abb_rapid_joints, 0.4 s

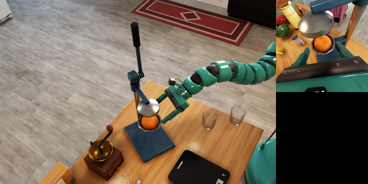R joints 17 17 -25 16 -29 -21 -6, 892 -11 210, 83 18 -53, 21 -98 -1, 86. Torso joints 767. Camera 1018 682 1142, -5 -66 -75, -98 17 -9
MoveAbsJ [17.3,16.8,-25.4,16.1,-29.2,-21.2,-5.9], vmax, fine, tool0;
g_MoveTo 86.5;
Set_torso [767.2];

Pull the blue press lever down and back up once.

MoveAbsJ [12.2,14.4,-27.6,21.5,-35.0,-25.2,-15.5], vmax, fine, tool0;
